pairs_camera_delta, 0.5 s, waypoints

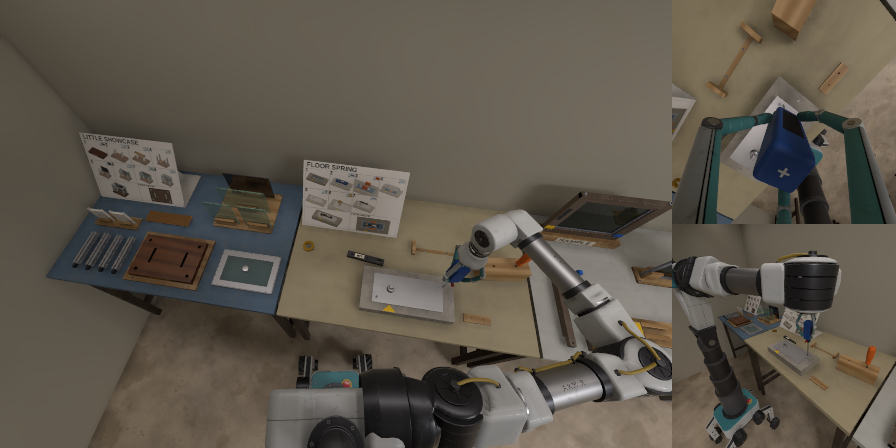R 398 172 997, 1 51 86, -1 86 -51, 42, tips 0 -26 199, 25 15 199, -25 14 199. Base. Camera 1158, -1 -50 -87

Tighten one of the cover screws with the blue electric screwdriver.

position x=-6 y=-5 z=+10 rotation rx=-0.1 ry=-0.5 rz=+0.3 grip=-15 thumb thumb_x=+0 thumb_y=+15 thumb_z=-3 index index_x=-23 index_y=-11 index_z=-8 middle middle_x=+22 middle_y=-10 middle_z=-7 | base forward=+0 left=+0 turn_left=+0.0
